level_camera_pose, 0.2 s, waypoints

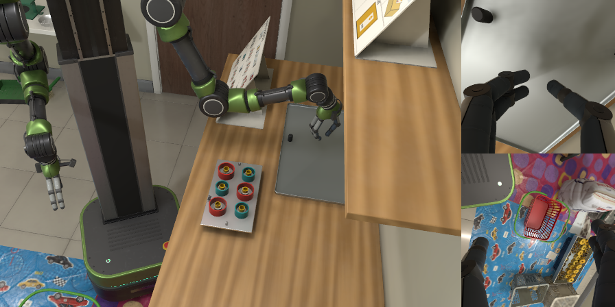R -563 1227 973, 10 94 -33, 29 -34 -89, 126, tips 0 -75 146, 12 74 147, -12 74 147. L 376 1107 1187, -1 100 -1, 95 1 30, 22, tips 0 20 146, 12 -19 146, -12 -19 147. Base. Camera 2012, 2 72 70, 100 -3 0
R359807493510594467529466411126t500500500i500500500m500500500 L594777547499600499595501530022t500500500i500500500m500500500 B500500500

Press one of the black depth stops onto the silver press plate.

L608778556500600499590500543022i500500501
